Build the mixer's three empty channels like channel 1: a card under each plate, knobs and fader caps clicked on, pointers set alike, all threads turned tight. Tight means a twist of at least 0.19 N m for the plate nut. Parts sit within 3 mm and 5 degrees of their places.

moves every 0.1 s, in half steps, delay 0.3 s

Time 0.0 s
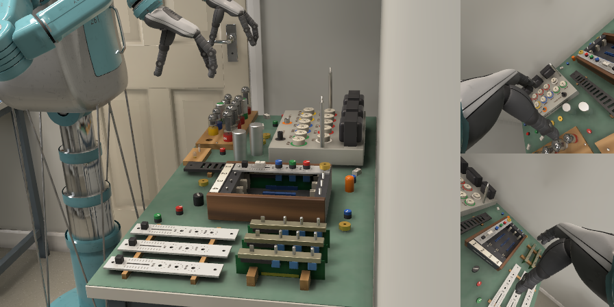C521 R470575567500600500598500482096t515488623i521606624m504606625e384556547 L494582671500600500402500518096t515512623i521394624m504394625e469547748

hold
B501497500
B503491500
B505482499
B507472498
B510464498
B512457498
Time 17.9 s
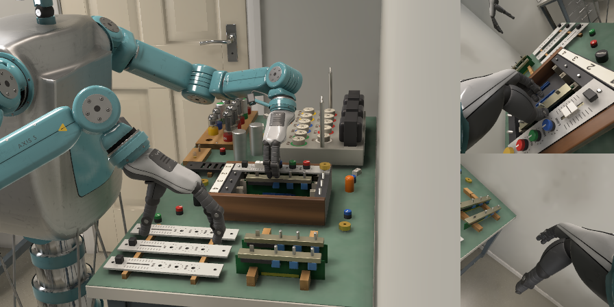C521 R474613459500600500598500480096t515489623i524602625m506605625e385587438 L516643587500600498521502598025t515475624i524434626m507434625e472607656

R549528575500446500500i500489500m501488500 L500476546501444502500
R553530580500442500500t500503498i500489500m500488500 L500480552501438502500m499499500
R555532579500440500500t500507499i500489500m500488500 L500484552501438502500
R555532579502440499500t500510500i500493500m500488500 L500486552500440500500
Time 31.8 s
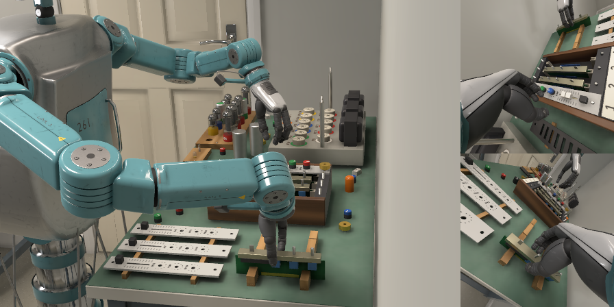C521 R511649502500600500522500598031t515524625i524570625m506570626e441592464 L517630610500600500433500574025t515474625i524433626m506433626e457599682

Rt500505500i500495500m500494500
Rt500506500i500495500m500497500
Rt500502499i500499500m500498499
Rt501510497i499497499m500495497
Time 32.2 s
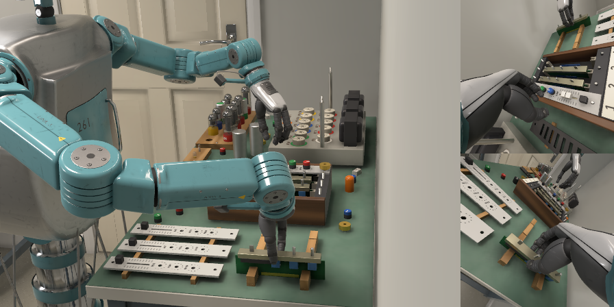C521 R511649502500600500522500598018t515530625i524564625m506563626e441592464 L517630610500600500433500574025t515474625i524433626m506433626e457599682

Rt502517494i499493497m500491496
Rt502521492i499490496m499489495
Rt502520493i499491497
Rm499488495
hold
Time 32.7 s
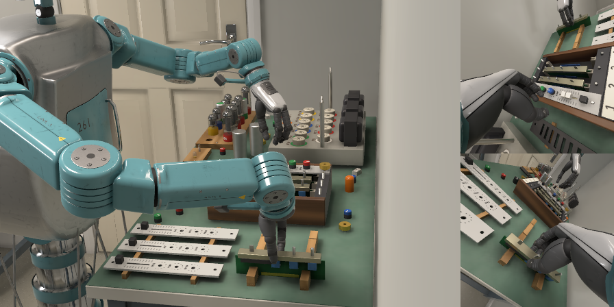C521 R511649502500600500522500598015t515532624i524562625m507562626e441592464 L517630610500600500433500574025t515474625i524433626m506433626e457599682

Ri498490497
hold
R500496500e500490496
R500478500
R500454500
R500428506
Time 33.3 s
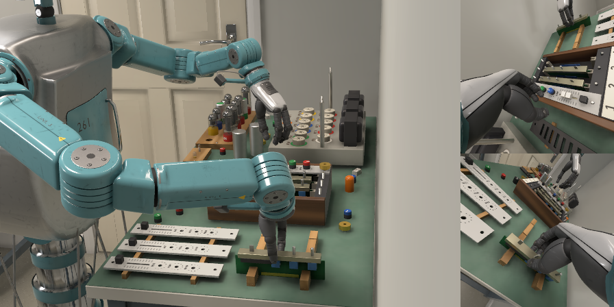C521 R511649502500600500522500598015t515532624i523562625m506562626e441592464 L517630610500600500433500574025t515474625i524433626m506433626e457599682

R500412515501500502500
R501420543502500504500
R502440573500500504500
R501466597500500504500e531482533
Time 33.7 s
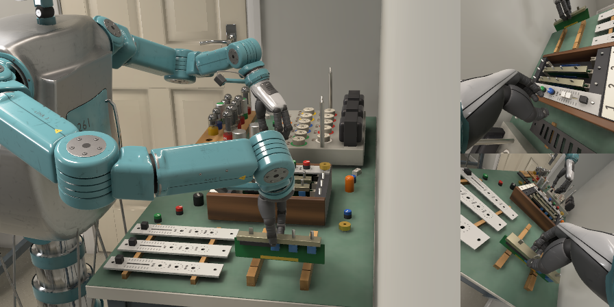C521 R511638503500600500522500598015t515532624i523562625m506562626e441587462 L517630610500600500433500574025t515474625i524433626m506433626e457599682

R502486608502500504500e535488542
R503494611502500504500
R503494611
R501494612502500504500
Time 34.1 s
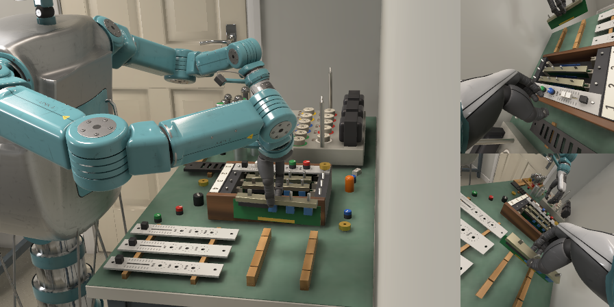C521 R511627520497600500522500598015t515532624i523562625m506562626e446581465 L517630610500600500433500574025t515474625i524433626m506433626e457599682

R501494610
R502496608501500502500e531492569
R502498603501500502500e527492571
R502514582e519502561
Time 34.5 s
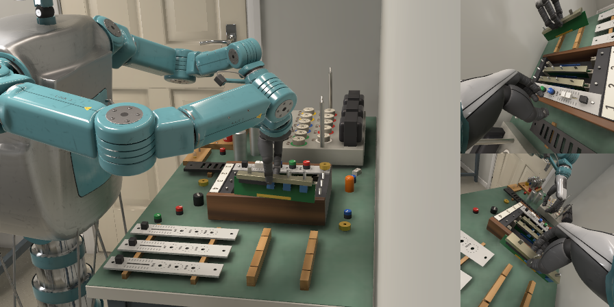C521 R512626544494600501522500598015t515532624i523562625m506562626e453581477 L517630610500600500433500574025t515474625i524433626m506433626e457599682

R502530556501500502500
R501536528
R499536509
R500522500
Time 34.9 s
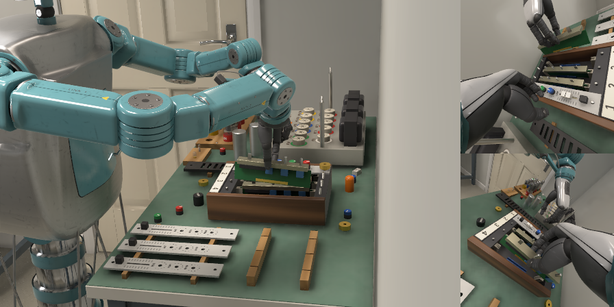C521 R513628563492600501522501598015t515532624i523562625m506562626e459580492 L517630610500600500433500574025t515474625i524433626m506433626e457599682

hold
Rt501520493m500490496
hold
hold
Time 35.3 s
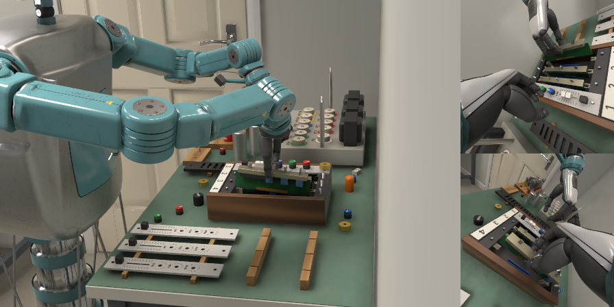C521 R513634566492600501522500598015t515532624i523562625m506562626e459584496 L517630610500600500433500574025t515474625i524433626m506433626e457599682

R498502501499496498500
R498506501497494497500
R499512503
R499514503497500499500
